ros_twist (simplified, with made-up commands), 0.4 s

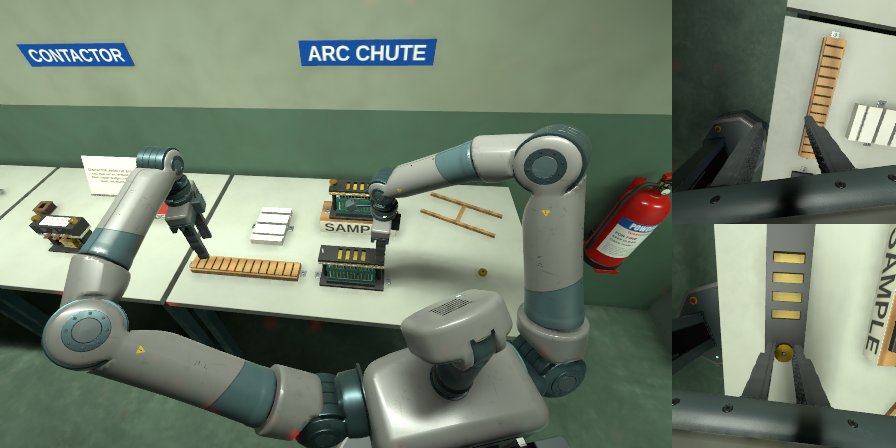R 466 9 149, 0 0 -100, 92 -39 0, 24. L 498 483 278, 0 0 -100, 100 0 0, 60. Base. Camera -109 203 923, 68 -8 -73, -18 -98 -6

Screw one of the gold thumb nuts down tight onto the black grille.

right_twist: {linear: {x: 0.001, y: 0.002, z: 0.002}, angular: {x: 0.00, y: 0.00, z: 0.00}}
right_gripper: {position: 0.018}
left_twist: {linear: {x: 0.000, y: 0.000, z: 0.000}, angular: {x: 0.00, y: 0.00, z: 0.00}}
left_gripper: {position: 0.060}
cmd_vel: {linear: {x: 0.000, y: 0.000}, angular: {z: 0.000}}
